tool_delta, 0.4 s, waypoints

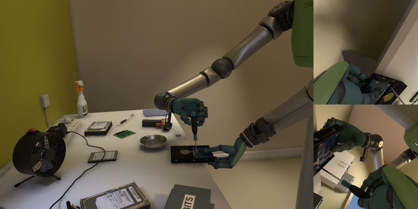R 117 233 681, -2 10 -99, 100 -2 -2, 13, tips 14 30 126, 21 58 124, 4 58 123, -12 66 122, -27 70 109. L 166 369 704, -96 6 29, -1 -98 18, 10, tips 16 -30 126, 22 -57 124, 4 -54 121, -12 -53 120, -28 -62 109. Camera 373, -1 24 97, 100 4 0

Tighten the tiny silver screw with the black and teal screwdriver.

R500498499500500500487t502528490i499487495m501489495r500500501l500500500 L500498500500500500490t499478493i499510496m501505497r500500500l500499500
